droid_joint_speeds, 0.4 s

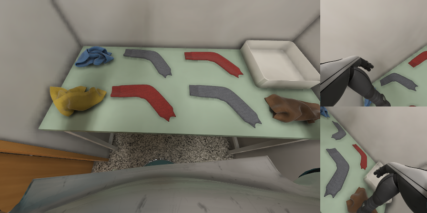R joints -11 60 76 128 86 -108 9, 318 -488 1031, 0 0 -100, 100 0 0, 96, tips 15 -12 123, 21 106 124, 4 106 125. L joints 122 -2 -54 63 56 -112 53, 567 -4 1216, 0 0 -100, -100 0 0, 96, tips 15 12 123, 21 -106 124, 4 -106 125. Torso joints 218. Base. Head -5 62. Camera 172 -6 1252, 47 -4 -88, -9 -100 0

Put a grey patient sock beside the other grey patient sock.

[0.00, 0.01, 0.00, 0.01, 0.00, 0.00, 0.02, 0.00, 0.000, 0.000, 0.000, 0.000, 0.000, 0.000, 0.000, 0.000, 0.000, -0.01, 0.02, 0.00, 0.02, 0.00, 0.00, 0.00, 0.00, 0.000, 0.000, 0.000, 0.000, 0.000, 0.000, 0.000, 0.000, 0.000, 0.000, 0.119, -0.195, -0.333, 0.00, 0.00]
